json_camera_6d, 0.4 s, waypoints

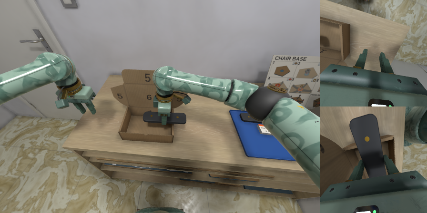R 20 47 553, 1 68 73, -7 73 -68, 55. L -312 18 518, 0 66 75, -100 -5 5, 36. Base. Head 0 48. Camera 565, 0 -67 -74
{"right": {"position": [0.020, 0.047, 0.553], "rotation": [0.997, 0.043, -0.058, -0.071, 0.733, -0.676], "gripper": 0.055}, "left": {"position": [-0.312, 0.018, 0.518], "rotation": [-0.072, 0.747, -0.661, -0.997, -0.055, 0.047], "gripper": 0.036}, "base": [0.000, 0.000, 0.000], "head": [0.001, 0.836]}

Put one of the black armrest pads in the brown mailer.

{"right": {"position": [-0.057, 0.067, 0.585], "rotation": [0.997, 0.048, -0.052, -0.071, 0.737, -0.672], "gripper": 0.045}, "left": {"position": [-0.312, 0.019, 0.518], "rotation": [-0.072, 0.747, -0.661, -0.997, -0.054, 0.047], "gripper": 0.036}, "base": [0.000, 0.000, 0.000], "head": [0.000, 0.836]}
